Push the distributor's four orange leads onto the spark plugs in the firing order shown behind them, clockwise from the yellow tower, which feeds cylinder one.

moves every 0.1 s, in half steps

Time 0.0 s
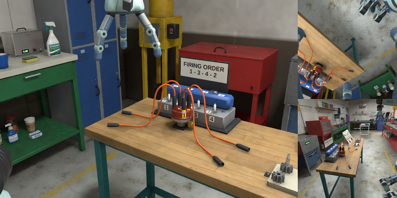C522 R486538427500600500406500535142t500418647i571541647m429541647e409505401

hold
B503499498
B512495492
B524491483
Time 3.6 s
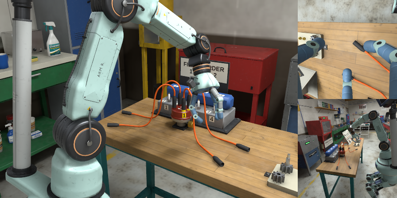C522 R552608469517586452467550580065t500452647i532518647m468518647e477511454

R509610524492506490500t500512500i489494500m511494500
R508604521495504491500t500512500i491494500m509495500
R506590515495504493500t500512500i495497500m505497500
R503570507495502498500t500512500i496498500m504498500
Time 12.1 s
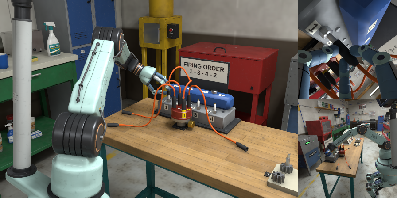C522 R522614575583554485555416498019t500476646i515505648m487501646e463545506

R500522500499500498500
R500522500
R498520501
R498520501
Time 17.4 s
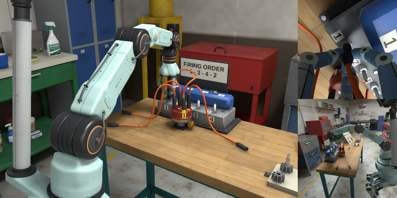C522 R524620575500600501599500487010t500486645i512508645m490504645e486546498

R501518502
R501522502m530488478
R501522502
R501522502m529486477
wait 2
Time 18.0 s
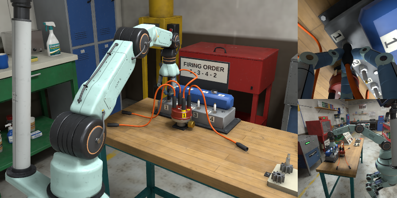C522 R524620575500600501599500487009t500486645i512508645m490503644e486545498

R501510502t500511494i485490491m516492490
R500502500t500501500i499500500m501500500
R500494500t500498500i502501500m499501500
R498486501500500500500t500496500i503502500m497502500
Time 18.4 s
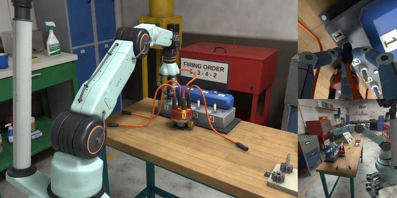C522 R524619575500600500599500487015t500484646i514509646m488505645e486545498

R497472499502500499500t500489500i509505500m489507500
R496456495506500500500t500487500i512506500m486510500
R486430491511498500500t500492501i509504501m489508501
R470406484513494501500t500497501m495505501
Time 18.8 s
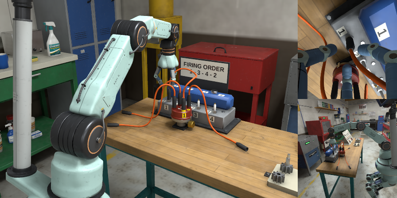C522 R521607574500600506599501488040t500472646i524515646m476513646e484539493

R443412470514492508500i501500501
R418428461511488513500
R405458453507486519500
R394482449504484522500
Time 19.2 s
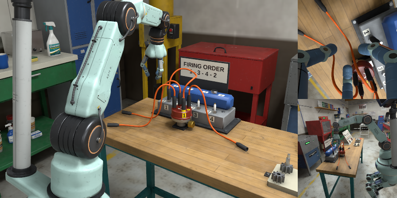C522 R503594565489598514599511497041t500472646i525515647m476515646e476523479

R392504448503484525500
R391522446502486527500
R401540448501490530500
R406556451499494530500
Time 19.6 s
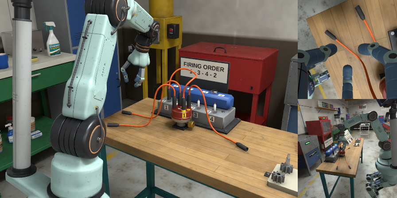C522 R482598555472595514596528506041t500472646i525515647m476515646e470515468

R419578456495498532500
R436596463493502533500
R457608472490506530500
R471610479485508523500
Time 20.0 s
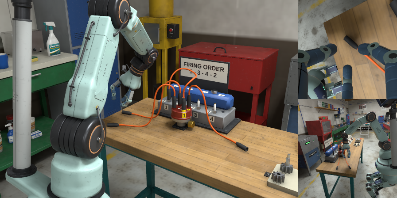C522 R466621546449586510586551502041t500472646i525515647m476515646e471517471

R485598489485508517500
R494578496489504511500
R499552498492502507500
R499532498495502504500
